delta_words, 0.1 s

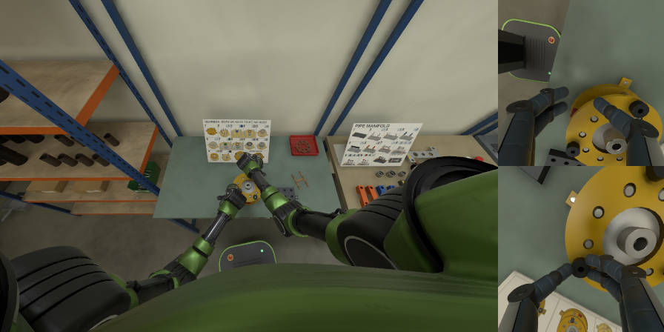R 36 921 467, -2 100 -1, -75 -2 -66, 16, tips 0 -19 144, 12 14 145, -12 14 146. L -78 909 297, 0 100 0, -26 0 97, 34, tips 0 26 145, 12 -25 147, -12 -26 146. Base. Head -11 60. Camera 1828, 0 87 50, 100 0 0

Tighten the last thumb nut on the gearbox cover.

R up 1 away 1 cw 41 tipright 1 close 15t500532483i500476488m500474487 L right 0 close 1t500500500i500500500m500501500 B500500500
